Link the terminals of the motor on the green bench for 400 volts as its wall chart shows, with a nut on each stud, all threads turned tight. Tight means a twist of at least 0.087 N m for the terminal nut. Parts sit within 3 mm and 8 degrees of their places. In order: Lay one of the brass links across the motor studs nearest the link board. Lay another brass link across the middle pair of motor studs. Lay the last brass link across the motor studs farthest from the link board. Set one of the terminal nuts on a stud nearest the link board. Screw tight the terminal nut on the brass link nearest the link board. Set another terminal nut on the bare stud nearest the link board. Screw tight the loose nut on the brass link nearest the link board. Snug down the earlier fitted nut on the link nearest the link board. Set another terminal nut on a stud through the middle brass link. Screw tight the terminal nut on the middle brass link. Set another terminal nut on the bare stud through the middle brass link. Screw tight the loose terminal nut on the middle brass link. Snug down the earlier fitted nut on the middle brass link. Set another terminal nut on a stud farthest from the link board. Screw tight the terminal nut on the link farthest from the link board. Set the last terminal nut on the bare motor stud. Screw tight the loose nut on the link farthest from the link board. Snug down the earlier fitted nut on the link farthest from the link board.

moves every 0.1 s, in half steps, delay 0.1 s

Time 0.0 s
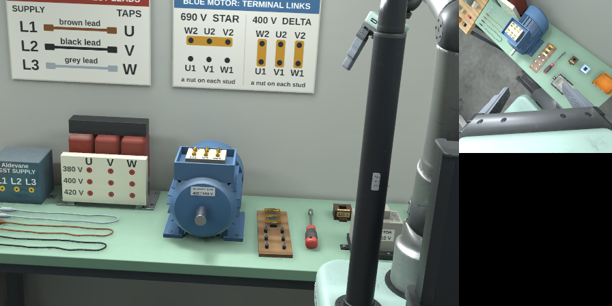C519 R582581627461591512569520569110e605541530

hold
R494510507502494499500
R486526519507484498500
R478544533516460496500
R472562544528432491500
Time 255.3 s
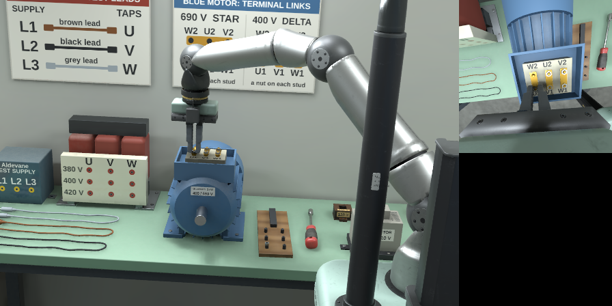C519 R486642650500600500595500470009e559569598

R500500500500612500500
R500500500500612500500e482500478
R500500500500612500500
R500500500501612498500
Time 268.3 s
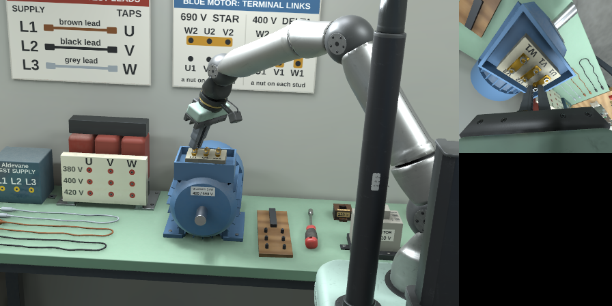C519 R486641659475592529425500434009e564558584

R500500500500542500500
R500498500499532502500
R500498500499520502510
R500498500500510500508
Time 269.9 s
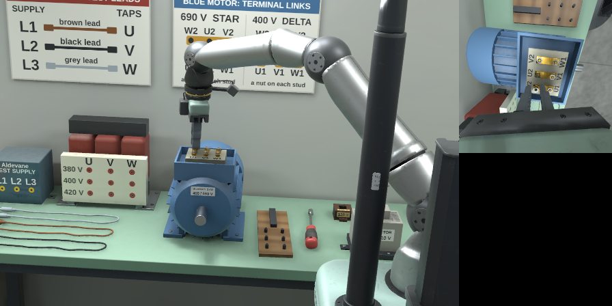C519 R487641658498600503535504406017e558572601

R500500500497396497500
R500500500498396499500
R500500500500394500500
R500500500500394500500
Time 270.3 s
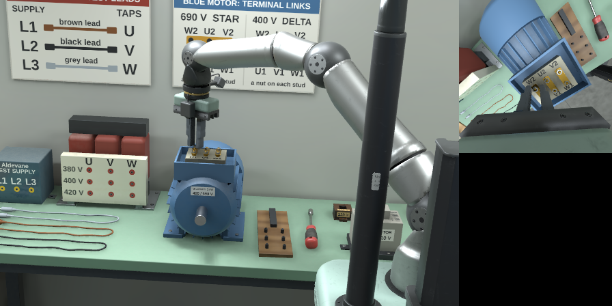C519 R487641658500600500592500461017e560574606

R500500500500398500500e505506510
R500500500500410500500
R500500500500426500483
R500500500500458500500
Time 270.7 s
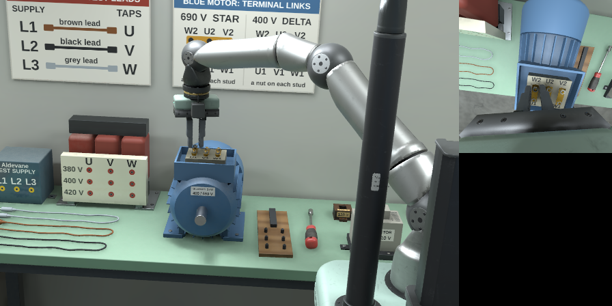C519 R487641658500600500595500533014e562575608

R500502500500486500500
hold
R500502500500508500500
R500502500500548500500
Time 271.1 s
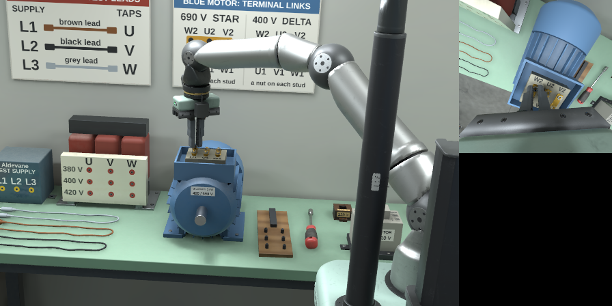C519 R487641658500600500591500542009e562575608

R500502500500592500500
R500502500500610500500
R500502500500612500500
R500502500500612500500
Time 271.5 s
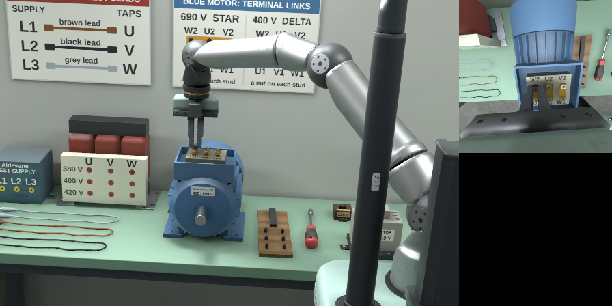C519 R487641658500600500597500477009e560574605

R500502500500612500500
R500502500498610499500
R500502500498610499500
R500502500500612500500
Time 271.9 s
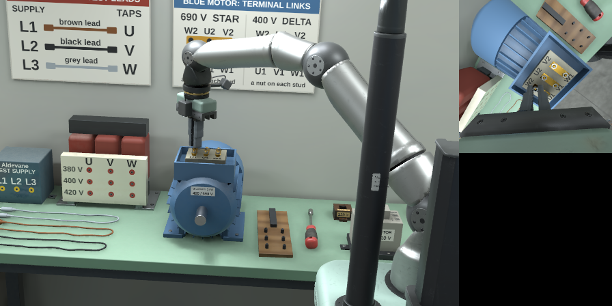C519 R487641658500600500536500407009e557574602

R500502500501612498500
R502502501500612500500
R502502501500612500500e483498480
R500502500500612500500
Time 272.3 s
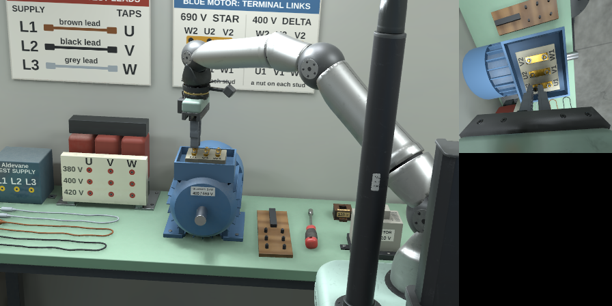C519 R487641658499600500453500412009e554573598

R500502500500612500500
R500502500498612499500
R500502500498612499500
R500502500500612500500
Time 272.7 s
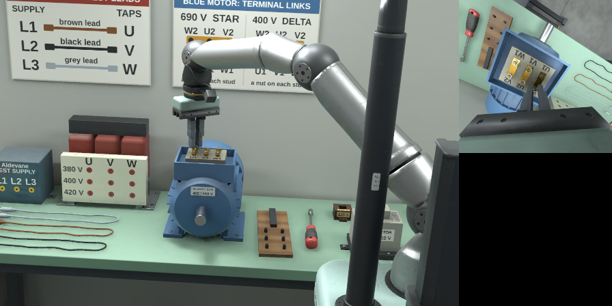C519 R487641658500600500402500479009e551574595

R500502500500612500500
R500502500500612500500
R500502500500612500500
R500502500500612500500
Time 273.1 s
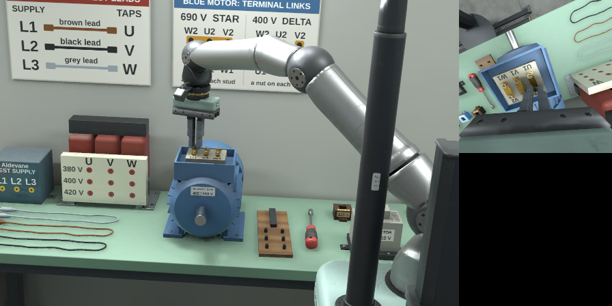C519 R487641658500600500421500561009e548575592

R500502500500612500500
R500502500500612500500e480510482
R500502500500610500500
R500502500500596500500
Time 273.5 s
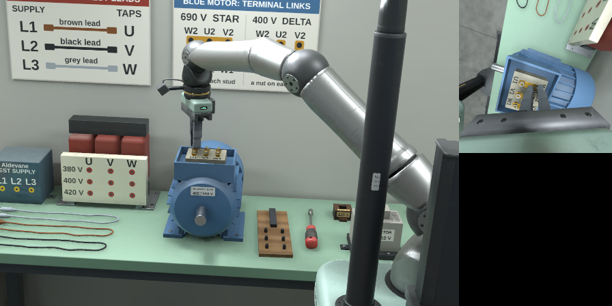C519 R487641658500600500484500599009e545577589

R500502500500578500510
R500502500501544498508
R500500500500514500500
R500498500500502500500
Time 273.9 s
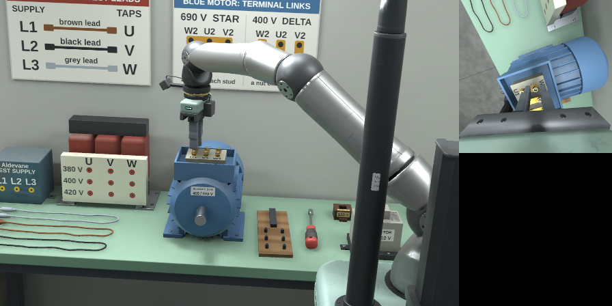C519 R487642658500600500531500595017e543577587

hold
hold
hold
R499500502500450500500
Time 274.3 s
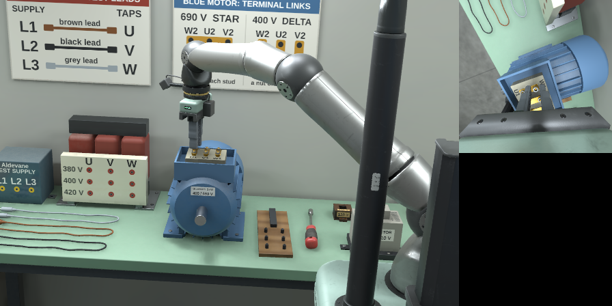C519 R487641658500600500531500595017e543578588

R499500502500400500500
R500500500500386500500
R501500498500384500500
R500500500500382500500
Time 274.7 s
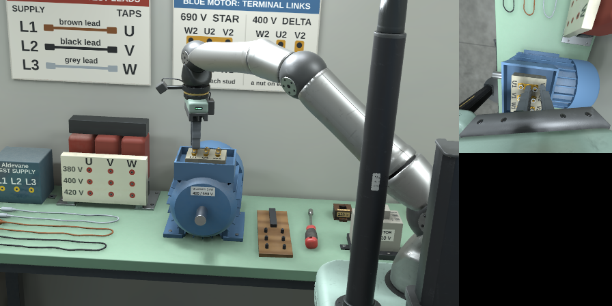C519 R487642658500600500451500587017e547576590

R500500500500382500500
R500500500500384500500
R500500500498384499500
R500500500498384499500e509498511
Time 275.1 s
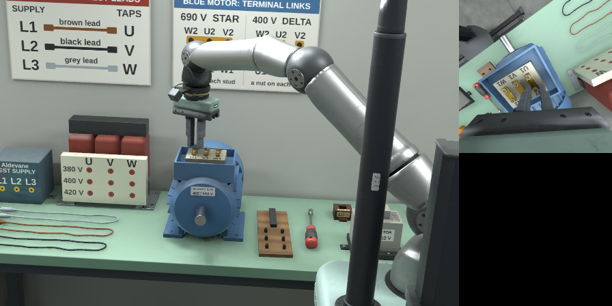C519 R487641658500600500401500516017e550574594

R500500500500384500500
R501500498500384500500
R502500501500384500500
R500500500500384500500
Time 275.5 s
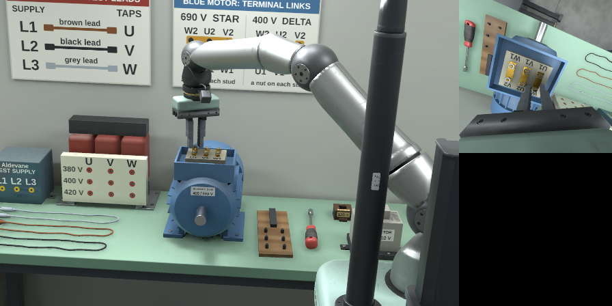C519 R487642658500600500419500441017e553573597

R500500500500384500500
R499500502500384500500
R500498500500384500500
R500500500500384500500
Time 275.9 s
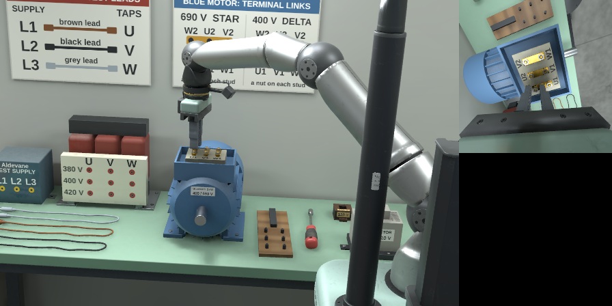C519 R487641658500600500507500400017e556573601

R500500500500384500500
R500500500500384500500
R500500500500384500500
R500502500500382500500
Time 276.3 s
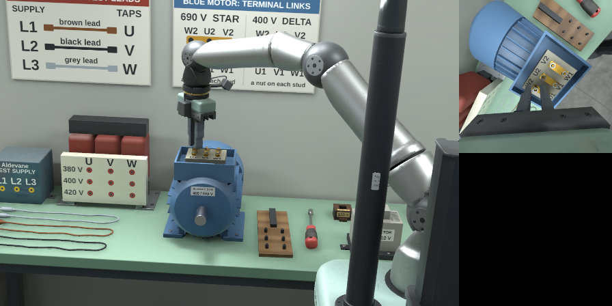C519 R487641658500600500582500443017e559574604

R500502500500386500500
R500500500500402500500e506504508
R500500500500422500483
R499500498500454500500
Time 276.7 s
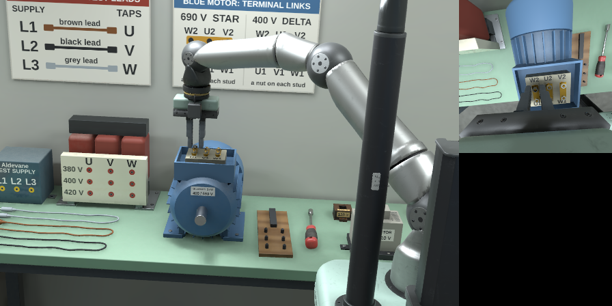C519 R487641658500600500599500514017e561575607

hold
hold
hold
hold
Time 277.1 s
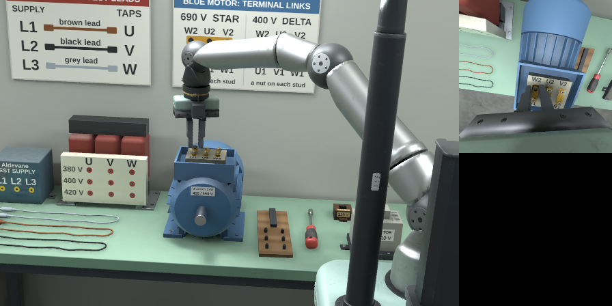C519 R487642658500600500598500521009e561575607

R499500502500508500500
R499500502500550500500
R499500502500594500500
R500500500500614500500
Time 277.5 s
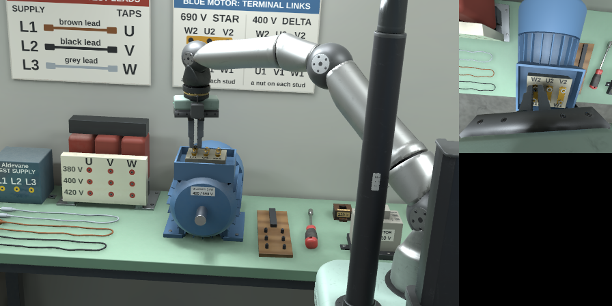C519 R487642658500600500600500494009e560575606

R500500500500618500500
R500500500500616500500
R502500501500616500500
R502500501501616498500
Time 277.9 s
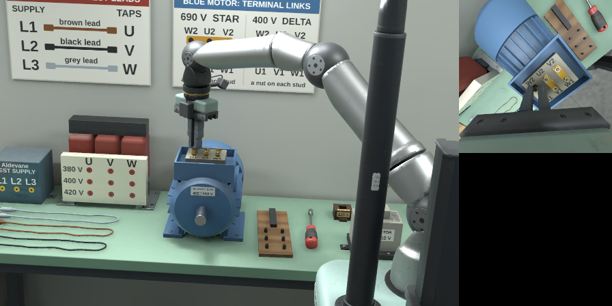C519 R487642658499600500558500418009e558574602

R502500501501616498500
R502500501500616500500
R502500501500616500500
R502500501500616500500
